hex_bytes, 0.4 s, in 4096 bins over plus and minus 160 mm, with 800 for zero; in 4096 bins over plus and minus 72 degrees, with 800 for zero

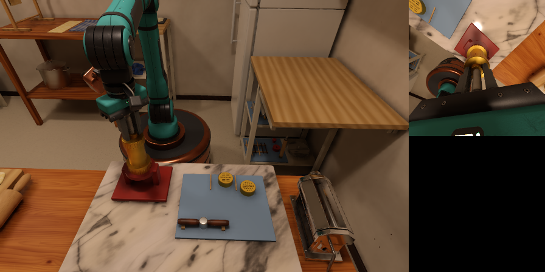R -192 384 478, 0 100 0, -64 0 -77, 27. Camera 628, 0 64 77, 100 -1 0

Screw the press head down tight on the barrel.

8027FF8007FE7F280199D
